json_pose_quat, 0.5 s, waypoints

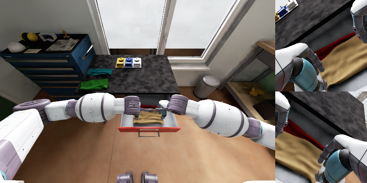R 479 -177 779, -26 0 -97, 97 0 -26, 24, tips 22 36 153, 30 80 154, 6 80 155. L 476 8 775, -27 0 -96, -96 0 27, 24, tips 21 -36 153, 30 -80 154, 6 -80 154. Base. Head 0 52. Camera 199 0 1419, 62 0 -79, 0 -100 0
{"right": {"position": [0.479, -0.177, 0.779], "rotation": [0.092, -0.701, -0.701, 0.091], "gripper": 0.024, "thumb": [0.022, 0.036, 0.153], "index": [0.030, 0.080, 0.154], "middle": [0.006, 0.080, 0.155]}, "left": {"position": [0.476, 0.008, 0.775], "rotation": [0.094, 0.701, -0.700, -0.095], "gripper": 0.024, "thumb": [0.021, -0.036, 0.153], "index": [0.030, -0.080, 0.154], "middle": [0.006, -0.080, 0.154]}, "base": [0.000, 0.000, 0.000], "head": [0.000, 0.907]}

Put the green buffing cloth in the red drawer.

{"right": {"position": [0.488, -0.177, 0.797], "rotation": [0.092, -0.701, -0.701, 0.092], "gripper": 0.025, "thumb": [0.021, 0.033, 0.153], "index": [0.030, 0.082, 0.154], "middle": [0.006, 0.082, 0.155]}, "left": {"position": [0.484, 0.009, 0.792], "rotation": [0.094, 0.701, -0.701, -0.096], "thumb": [0.021, -0.034, 0.153], "index": [0.030, -0.082, 0.154], "middle": [0.006, -0.082, 0.154]}}
